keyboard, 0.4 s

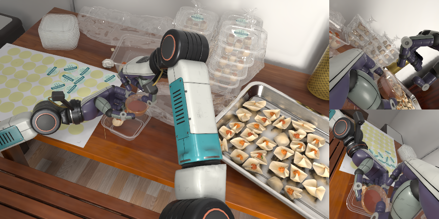R -30 553 526, 0 100 0, -77 0 64, 17, tips 17 22 104, 17 73 106, 7 36 86, -9 32 79, -18 32 70. L -36 594 529, 94 0 -33, -33 0 -94, 23, tips 13 -17 122, 16 -76 123, 7 -34 79, -8 -30 72, -17 -31 64. Camera 733, 5 75 66, 100 -7 0

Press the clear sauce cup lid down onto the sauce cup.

R> z29 thumb -2 -21 16 index -3 28 13 L> x15 middle 0 0 1 ring -1 0 1
